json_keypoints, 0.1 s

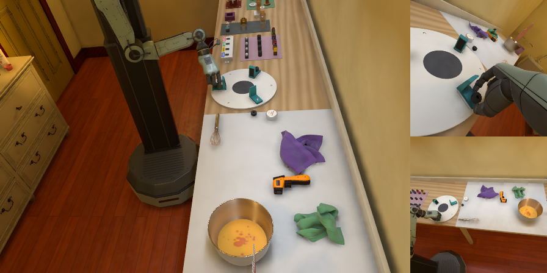R 159 430 35, 0 0 -100, 98 18 0, 16, tips 9 31 149, 32 79 151, 8 54 85, -13 51 75. Base. Camera 1620 338 1074, -72 -1 -70, 12 98 -14
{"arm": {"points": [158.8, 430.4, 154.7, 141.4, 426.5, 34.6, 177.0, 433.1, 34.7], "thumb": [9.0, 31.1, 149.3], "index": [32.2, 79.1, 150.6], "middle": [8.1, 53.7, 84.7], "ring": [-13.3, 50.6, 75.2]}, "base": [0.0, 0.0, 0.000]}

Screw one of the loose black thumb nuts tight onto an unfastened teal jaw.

{"arm": {"points": [158.9, 430.2, 154.5, 148.3, 427.5, 34.5, 170.3, 431.6, 34.6], "thumb": [1.6, 41.2, 148.3], "index": [39.0, 68.9, 149.6], "middle": [8.1, 53.6, 84.3], "ring": [-13.3, 50.6, 74.9]}}
